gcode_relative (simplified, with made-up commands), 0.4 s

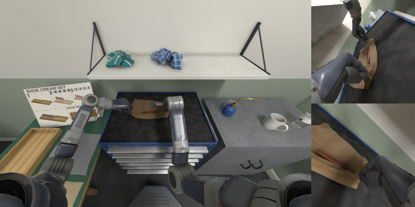R 570 -70 1012, 6 0 -100, 100 0 6, 0, tips 13 46 123, 21 54 126, 4 51 125, -12 47 122, -28 49 109. L 557 176 1016, 28 -24 -93, -22 93 -31, 0, tips 13 -41 125, 22 -51 126, 4 -48 126, -13 -47 122, -28 -49 109. Base. Head 0 46. Camera 115 2 1549, 70 0 -72, 0 -100 0

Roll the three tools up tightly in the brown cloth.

T1 G91 G1 X8.8 Y0.2 Z-2.1 A-0.1 B0.6 C0.0 S0.2
T2 G91 G1 X14.3 Y1.2 Z-1.0 A-1.9 B6.9 C-3.4 S0.0
